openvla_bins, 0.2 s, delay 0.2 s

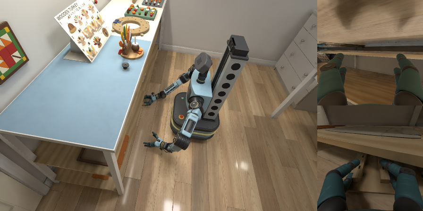R -159 -47 1922, -94 34 -8, -32 -73 60, 43, tips 19 -30 131, 19 30 131, -19 49 131, -19 -45 132. L -83 307 1552, -82 -23 52, -54 61 -58, 112, tips 19 66 131, 19 -66 131, -19 -66 131, -19 66 131. Base. Camera 1468, 8 -65 -75

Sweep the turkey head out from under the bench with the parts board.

129 129 127 128 124 126 100 128 128 128 128 128 128 128 128 128 128 128 128 128 128 128 128 128 128 255 128 128 128 128 128 128 128 128 128 128 128 128 128 128 128
